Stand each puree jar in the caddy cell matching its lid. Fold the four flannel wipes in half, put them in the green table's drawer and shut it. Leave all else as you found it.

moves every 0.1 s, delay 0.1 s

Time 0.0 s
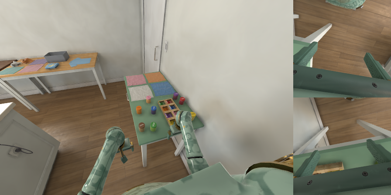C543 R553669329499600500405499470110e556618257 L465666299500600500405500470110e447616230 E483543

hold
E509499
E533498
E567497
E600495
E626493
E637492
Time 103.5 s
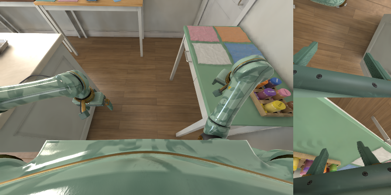C562 R598604320531589534426500567068e568608254 L442620295500600500400500500110e376557266 E500562

B503500500
B505501500
B507501500
B508501500
B509501500
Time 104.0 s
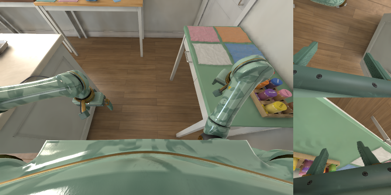C562 R598605320530589534426500567068e567608254 L441620295500600500400500499110e376557266 E500562

B511501500
B513501500
B515502500
B516502500
B518502500
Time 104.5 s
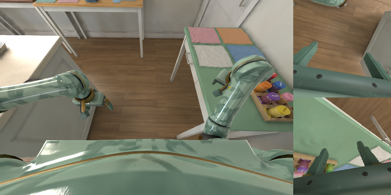C562 R598605320530589534426500567068e567608255 L441620295500600500400500499110e375557267 E500562

B519502500
B520502500
B521503500
B523503500
B525503500
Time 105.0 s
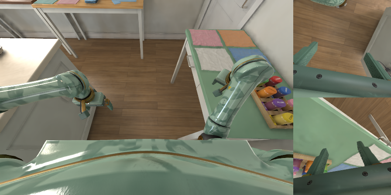C562 R598605320530589534426500567068e567608254 L441620295500600500400500499110e375557266 E500562

B526503500
B527503500
B527503500
B529503501
B530503501
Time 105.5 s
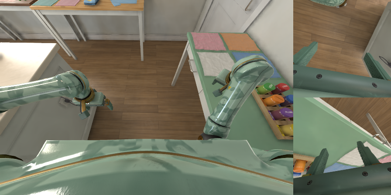C562 R598605320530589534426500567068e567608254 L441620295500600500400500499110e375557266 E500562

B531504500
B531504500
B532504500
B533503500
B534504500
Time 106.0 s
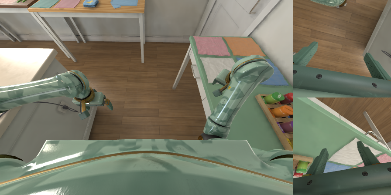C562 R598605320530589534426500567068e567608255 L441620295500600500400500499110e375557267 E500562

B534504500
B534504500
B535504500
B535504501
B535504500
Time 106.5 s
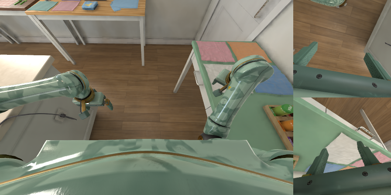C562 R598605320530589534426500567068e567608254 L441620295500600500400500499110e375557266 E500562

B535504500
B535504500
B535504501
B536504500
B535504500
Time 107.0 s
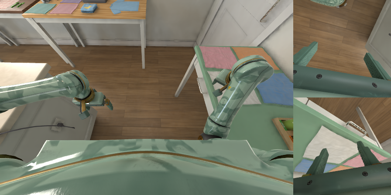C562 R598605320530589534426500567068e567608254 L441620295500600500400500499110e375557266 E500562

B535504500
B534504500
B533504500
B533504500
B533504500
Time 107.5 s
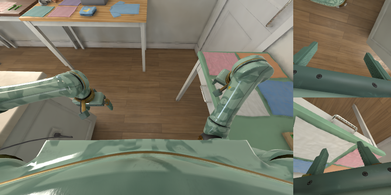C562 R598605320530589534426500567068e567608254 L441620295500600500400500499110e375557266 E500562

B532504500
B531503501
B530503501
B529503500
B528504500
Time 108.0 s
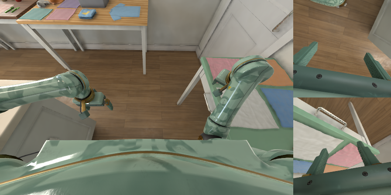C562 R598605320530589534426500567068e567608254 L441620295500600500400500499110e375557266 E500562

B528503500
B527503500
B525503500
B523503500
B522503500
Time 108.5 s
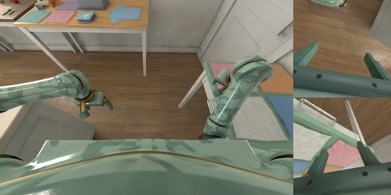C562 R598605320530589534426500567068e567608253 L441620295500600500400500499110e375557265 E500562

B521502500
B520502500
B519502500
B517502500
B515502500
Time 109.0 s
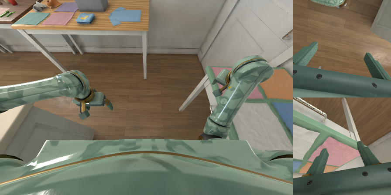C562 R598605320530589534426500567068e567608255 L441620295500600500400500499110e375557267 E500562

B513502500
B512501500
B511501500
B509501500
B507501500
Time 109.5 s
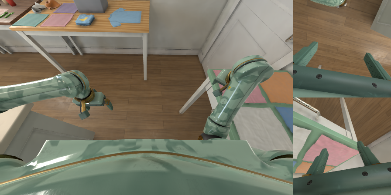C562 R598605320530589534426500567068e567608254 L441620295500600500400500499110e375557266 E500562

B506501500
hold
B502500500
hold
hold
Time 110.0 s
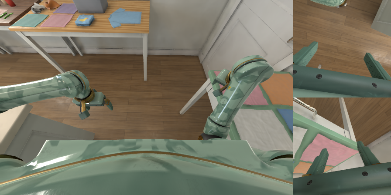C562 R598605320530589534426500567068e567608254 L441620295500600500400500499110e375557265 E500562

hold
hold
hold
R501498500500499499500
R503496500500498496500
R506494501499497492500
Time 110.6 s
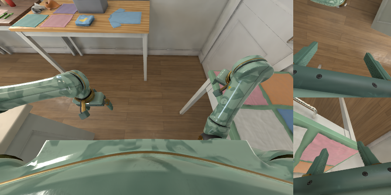C562 R598604320531589534425501566068e567608254 L441620295500600500400500499110e375557266 E500562

R508491501499495489500
R510487503498493486500
R511483504498492483500e506499500
R512479505498490480500e507499500
R513474506498489476500e510500498
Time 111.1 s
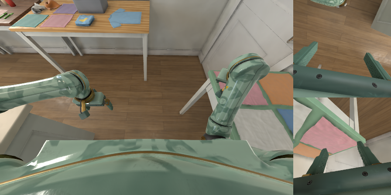C562 R603598322548580536421521557068e570608254 L441620295500600500400500499110e375557266 E500562

R512469507498488473500e513499498
R509464510498487470500e514499498
R505459512498486467500e515498497
R499453513498484464500e517497497
R492449514498483462500e519497496
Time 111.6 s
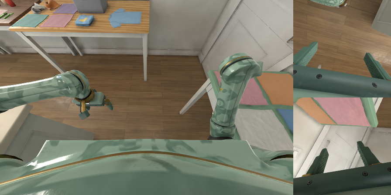C562 R607582326571554546429559540068e576607253 L441620295500600500400500499110e375557266 E500562

R491452514494483458500e521497494
R493461516487484455500e523496490
R493468517481485452500e525495487
R487472519480485449500e526494486
R477475521480485446500e527494485
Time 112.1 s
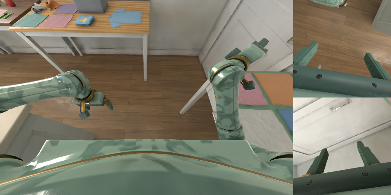C562 R603559335575501566492599506068e586605250 L441620295500600500400500499110e375557266 E500562

R467481522480485443500e528492485
R458488521482485442500e528489485
R450497519483484441500e528488485
R444507515486483440500e528486486
R448514512492484445500e525487487
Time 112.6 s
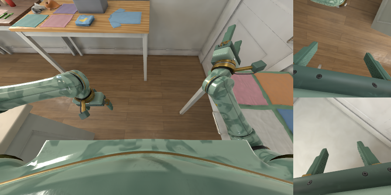C562 R583553346535467588582556489068e599601243 L441620295500600500400500499110e375557266 E500562

R459517512499485453500e518489491
R467524512500484460500e514491493
R469534511498483462500e512492495
R457531506499481458500e510493502
R440520497504478453500e508492512
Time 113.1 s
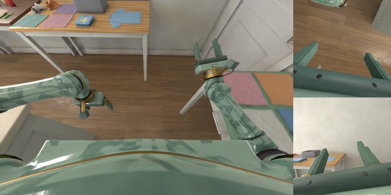C562 R564563351485462591598486511068e608596239 L441620295500600500400500499110e375557266 E500562

R431512487510476451500e508491518
R434513478514475450500e508490520
R441518471518473451500
R452525468519473452500
R462529466521472455500e506489519
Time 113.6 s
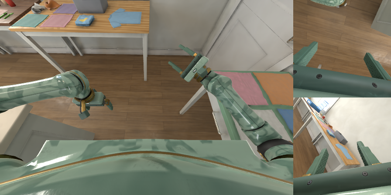C562 R530574342423491564534411529068e611592247 L441620295500600500400500499110e375557266 E500562

R474533465522471457500e505489518
R485535465522470459500e504490517
R496535467522469461500e505488517
R506535470522468464500e505488516
R515534474521468466500e505488515
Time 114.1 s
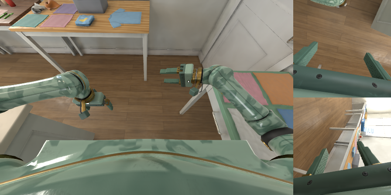C562 R520592325411538525458410487068e614587255 L441620295500600500400500499110e375557266 E500562

R522531477520468468500e505488514
R528527481519469469500e504488514
R532524485517469471500e504488513
R534520490515470473500e503489512
R537515494513471475500e503489511
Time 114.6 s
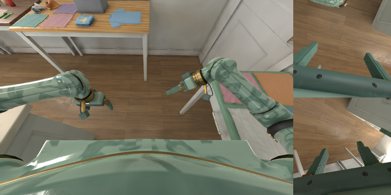C562 R533608315437577501442454432068e616581261 L441620295500600500400500499110e375557266 E500562

R537512497511473477500e503490510
R536508499510475479500e502490509
R535505501508476480500e502491508
R533501503507478482500e501492507
R530500504506480484500e501493507
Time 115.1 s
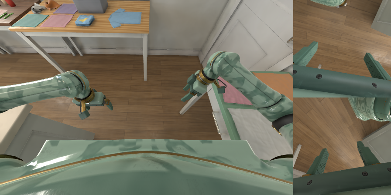C562 R552613314472596496469487406068e618576265 L441620295500600500400500499110e375557266 E500562

R526499505505483486500e501493506
R523498505504486487500e501494505
R519497504503488489500e501495504
R515496503502490491500e501496503
R511497502501492494500e500497502
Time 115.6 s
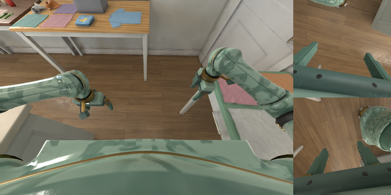C562 R564612316495600499495499400068e619573268 L441620295500600500400500499110e375557266 E500562

R508498502501495496500e500498501
hold
hold
hold
B500500499
B502501496
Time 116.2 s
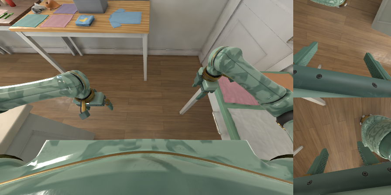C562 R567612317500600500501500400068e619572268 L441620295500600500400500499110e375557266 E500562

B504502490
R500500500 B507504484
B509505477
B512507471
B514508466
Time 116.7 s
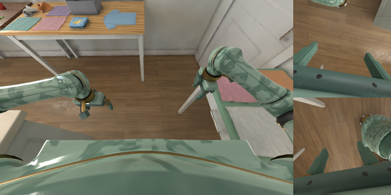C562 R567612317500600500501500400068e619572269 L441620295500600500400500499110e375557264 E500562

B516509460
B518510455
B520511450
B522512445
B525513440
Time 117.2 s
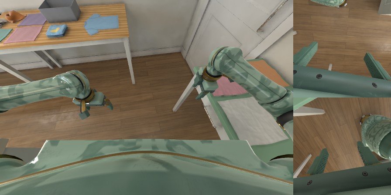C562 R567612317500600500501500400068e619572269 L441620295500600500400500499110e375557262 E500562

B527514436
B528515432
B529516429
B531516425
B532516423
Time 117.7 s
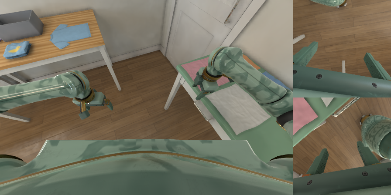C562 R567612317500600500501500400068e619572270 L441620295500600500400500499110e375557261 E500562

B533517421
B533517419
B533517419
B534517417
B535518417
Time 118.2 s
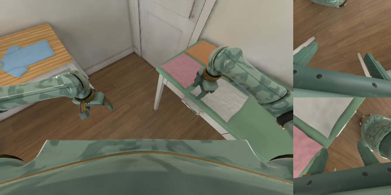C562 R567612317500600500501500400068e619572270 L441620295500600500400500499110e375557260 E500562

B535518417
B534517418
B534517418
B533517420
B532517422
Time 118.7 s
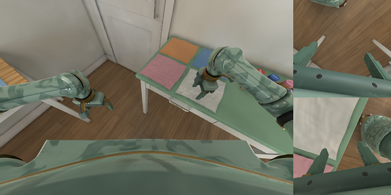C562 R567612317500600500501500400068e619572270 L441620295500600500400500499110e375557260 E500562

B531516425
B530515427
B529515430
B527514433
B525514439
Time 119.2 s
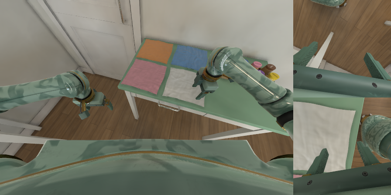C562 R567612317500600500501500400068e619572269 L441620295500600500400500499110e375557261 E500562

B524513443
B522512447
B520510451
B517509457
B515508463
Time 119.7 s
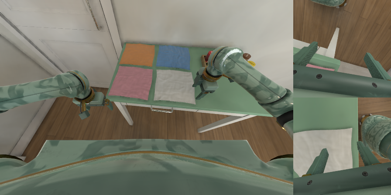C562 R567612317500600500501500400068e619572269 L441620295500600500400500499110e375557263 E500562

B512508469
B510506475
B508505480
B506503486
B503502493
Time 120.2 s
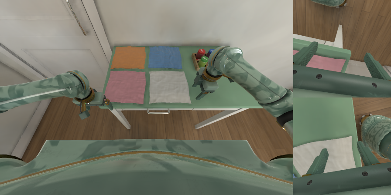C562 R567612317500600500501500400068e619572268 L441620295500600500400500500110e375557265 E500562

hold
hold
hold
hold
R499501502 L506500503500504500500
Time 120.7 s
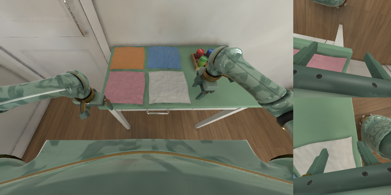C562 R567612317500600500501500400068e619572268 L441620295500600500400500499110e375557266 E500562

R498501503 L513500507500508500493
R497503506 L522500513500512500500
R496504508500500500497 L527501516500516500496
R496504509 L529501517500518500500
R496504509 L530501517500518500496
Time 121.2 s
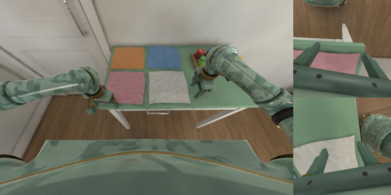C562 R566614320500600500501500400065e617574270 L451620301500600499402500519099e382560274 E500562

R496504509 L530501517500518500500
R496504509 L530501517501518500495
R495504509 L530501517501518499500
R496504509 L530500517500518499496
R495504508500500500497 L530500518500518500500
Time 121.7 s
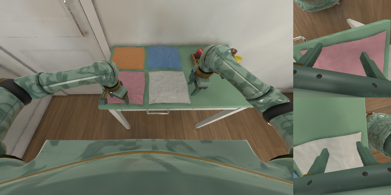C562 R563616324500600500501500400065e613576273 L466621310500600500413500550086e396565286 E500562

R496504508 L530501518501518500495
R496504509 L530501517501518500500
R496504509 L530500517500518500496
R495504509 L530500517500518499500
R495504509 L530501517500518499496e532507508
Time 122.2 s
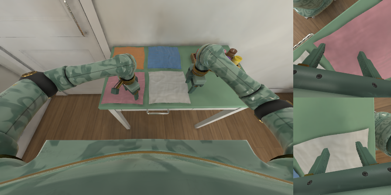C562 R561618329500600500501500400062e609577276 L482622319499600499434500575077e412567295 E500562

R496504509500500500497 L530501517501517499500e533507507
R496504508 L530501517501518500495e534505507
R496504508 L530501517501518500500
R495504509 L530501517501518500496
R495504509e489506504 L530500517501518499500
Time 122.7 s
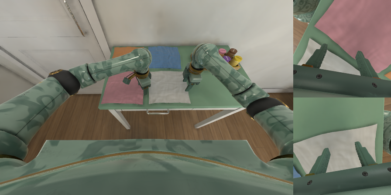C562 R559621334500600499501499400059e605579278 L497623328499600499461500592064e429569299 E500562

R495504509 L530500518501518499495
R496504508 L530501518501517499500
R496503509 L529501517501517500500
R497503507 L524501514501514500500
R497502505 L517500510501510500500
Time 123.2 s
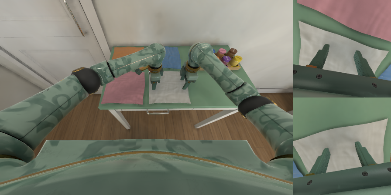C562 R557623339500600499501499400059e599581281 L513623337500600500492500600059e448568301 E500562

L509500505501505499500
L503499502500502499497
L500500500500500500497
hold
hold
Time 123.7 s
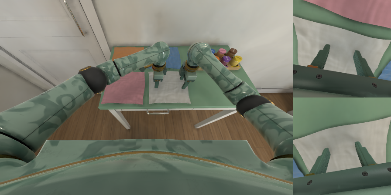C562 R556623340500600500501500400059e598581282 L516623339500600500499500600056e455566300 E500562

hold
R500502500 L499502500
R500506501 L499505501
R500509502500499499500 L499508501
R499511503 L500510500
R499510503 L499510500501500499500
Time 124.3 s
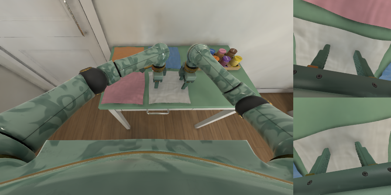C562 R556626340500600499501499400059e597582282 L516625339500600500499500600056e455567300 E500562

R500507502501500500500 L499508500
R500503501
hold
hold
hold
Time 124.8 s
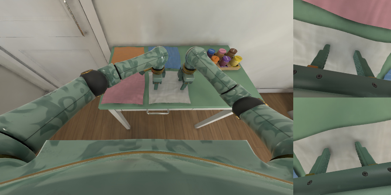C562 R556629341501600500502500400059e596584281 L516629339501600501499499600056e455569299 E500562

hold
hold
L500499500
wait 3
R500501499 L500501499
R500503499 L500503499
hold
R500501500
hold
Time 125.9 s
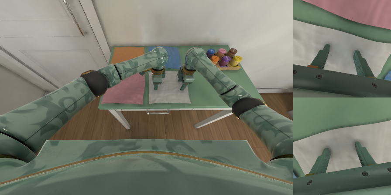C562 R556630341501600500502500400059e595584281 L516629339500600501499499600056e455569299 E500562

hold
R500501500 L500502500
R500503500 L500503500
hold
hold
hold
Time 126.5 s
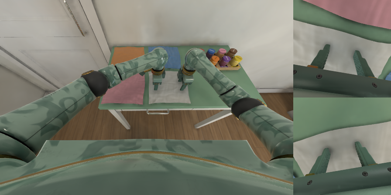C562 R556631341501600500502500400059e595584281 L516630339501600501499499600056e455569299 E500562

R499501499 L499502499
R500502499 L499503499
R500502499 L500502500
R500501499500500500497
hold
hold
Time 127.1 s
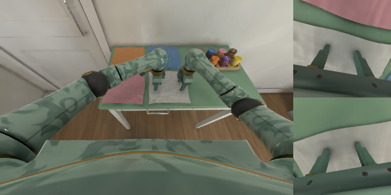C562 R556631341500600500502500400057e595585281 L516631339501600501499499600056e456570299 E500562

hold
hold
L500501499
L500502499
L500502500
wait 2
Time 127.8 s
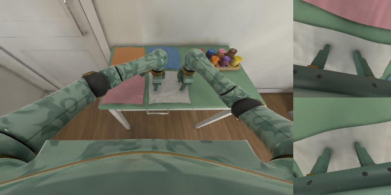C562 R556631341500600500502500400057e595585281 L516632339500600501499499600056e456570298 E500562

hold
L500501499
L500502499
L499502500
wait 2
L500502500
L500503500
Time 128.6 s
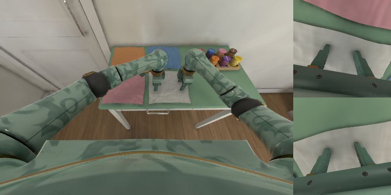C562 R556631341500600500502500400057e595585281 L516632339501600500499500600056e456570298 E500562

L499504500
hold
hold
R500501500500500500490 L499503500500500500490
R500501500500500500490 L499502500500500500490
R500501500500500500494 L500502500501500500494
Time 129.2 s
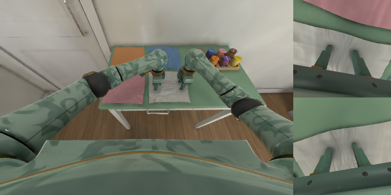C562 R556631341500600501502500400047e595585281 L516633340501600500499500600047e456570298 E500562

hold
hold
hold
R500501500500500500492 L499502501500500500492
hold
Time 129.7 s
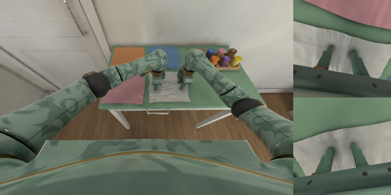C562 R556631341500600500502500400034e595585281 L516633339501600500499500600034e456570298 E500562

hold
hold
R500501500500500500492 L499502501500500501493
hold
L499502500
L499502500501500500500
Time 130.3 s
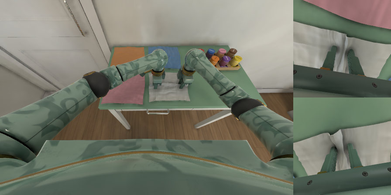C562 R556631341500600500502500400026e595585281 L516633340500600500499500600027e457570298 E500562

R501501500500500499493 L499502500501500500492
hold
hold
hold
R500501500500500500492 L499502501500500500492
